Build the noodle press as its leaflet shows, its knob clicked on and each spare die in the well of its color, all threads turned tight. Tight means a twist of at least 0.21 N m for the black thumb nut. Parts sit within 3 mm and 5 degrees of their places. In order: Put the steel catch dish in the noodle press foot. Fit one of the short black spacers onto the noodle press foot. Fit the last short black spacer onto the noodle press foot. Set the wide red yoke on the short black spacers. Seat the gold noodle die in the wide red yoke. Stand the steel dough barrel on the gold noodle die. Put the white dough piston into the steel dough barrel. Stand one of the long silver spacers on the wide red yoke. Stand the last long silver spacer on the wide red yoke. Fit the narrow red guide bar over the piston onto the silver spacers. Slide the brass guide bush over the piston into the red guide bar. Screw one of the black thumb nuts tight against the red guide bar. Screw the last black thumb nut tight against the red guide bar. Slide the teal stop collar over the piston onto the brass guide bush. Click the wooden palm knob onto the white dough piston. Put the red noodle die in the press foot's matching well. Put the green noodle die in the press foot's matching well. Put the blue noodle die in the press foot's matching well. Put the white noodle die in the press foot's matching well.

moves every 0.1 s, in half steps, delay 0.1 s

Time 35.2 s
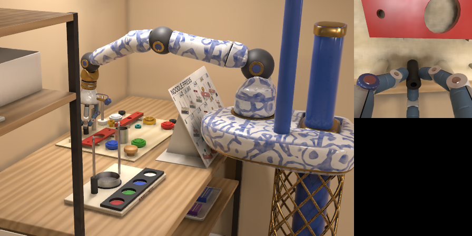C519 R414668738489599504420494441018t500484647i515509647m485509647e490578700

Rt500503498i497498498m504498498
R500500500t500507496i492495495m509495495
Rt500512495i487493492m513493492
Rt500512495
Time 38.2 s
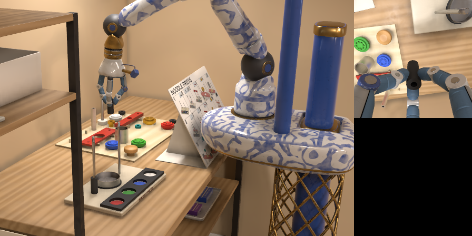C519 R448623663492600504412495453015t500485646i514508646m487507646e526525656

R533480415499504499500
R529484422499504499500
R522494443
R514500463499502499500
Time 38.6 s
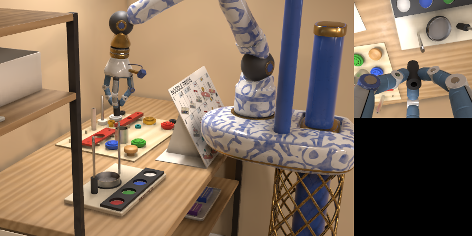C519 R455618644493600504411495455015t500485646i514508646m487507646e533522651

R507500482
R503500494
hold
hold
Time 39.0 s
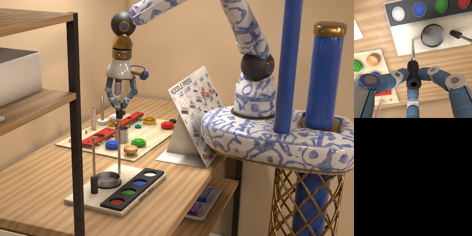C519 R457618639493600503410495456015t500485646i514508646m487507646e534522650

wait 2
R499502501
R500506503499500504500
R500508503499500507500
R500508503
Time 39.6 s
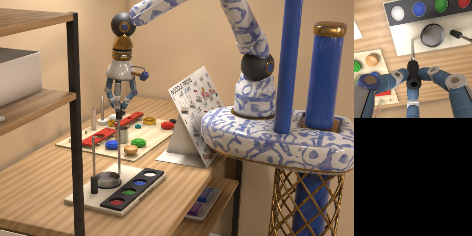C519 R457619639492600503410494456015t500485646i514508646m487507646e535522650

R500508500t501510495i487491492m511492493
R500508500
R500508500
R500510500
